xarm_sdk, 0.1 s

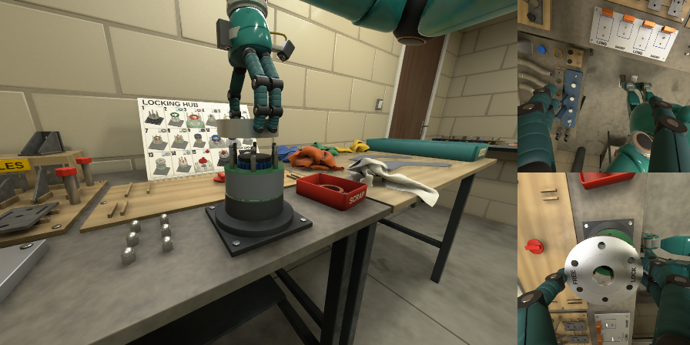R 420 -243 1027, 1 0 -100, -98 18 -1, 96, tips 0 -58 146, 12 56 147, -12 56 147. L 339 403 1263, 0 0 -100, 0 -100 0, 126, tips 0 75 145, 12 -74 147, -12 -74 147. Base. Head -40 15. Camera 175 -60 1020, 74 -62 -26, -64 -77 0
right.set_servo_cartesian([420.2, -243.1, 1027.3, -179.4, 0.0, -100.5])
right.set_gripper_position(650)
right.move_thumb(0.0, -57.8, 145.8)
right.move_index(11.5, 55.7, 147.2)
right.move_middle(-11.5, 55.9, 146.8)
left.set_servo_cartesian([338.6, 402.6, 1263.2, 180.0, -0.3, 0.0])
left.set_gripper_position(850)
left.move_thumb(0.0, 75.1, 145.4)
left.move_index(11.5, -74.0, 146.6)
left.move_middle(-11.5, -74.0, 146.6)
base.move(0.0, 0.0, 0.0)
head.move(-40.0, 15.0)

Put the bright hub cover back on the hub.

right.set_servo_cartesian([406.6, -243.5, 1026.3, -179.8, 0.1, -100.6])
right.set_gripper_position(550)
right.move_thumb(0.0, -27.0, 144.8)
right.move_index(11.5, 32.2, 147.0)
right.move_middle(-11.5, 32.3, 146.7)
left.set_servo_cartesian([339.0, 402.8, 1262.9, 180.0, -0.2, 0.0])
base.move(0.0, -0.1, 0.0)
